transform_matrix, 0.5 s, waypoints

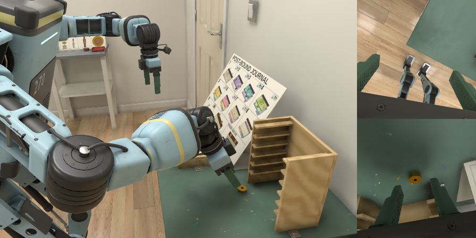R 614 -262 54, 49 -2 -87, 5 100 0, 44. L 434 225 161, 0 0 -100, 27 -96 0, 110. Base. Camera 390 -822 543, 12 88 -46, 99 -16 -3
right matrix: -0.869 0.047 0.493 0.614 0.040 0.999 -0.024 -0.262 -0.493 -0.002 -0.870 0.054; gripper: 0.044
left matrix: 0.963 0.271 -0.005 0.434 0.271 -0.963 -0.001 0.225 -0.005 0.000 -1.000 0.161; gripper: 0.110
base: 0.000 0.000 0.000

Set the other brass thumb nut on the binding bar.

right matrix: -0.841 0.250 0.479 0.638 0.214 0.968 -0.130 -0.266 -0.497 -0.007 -0.868 0.019
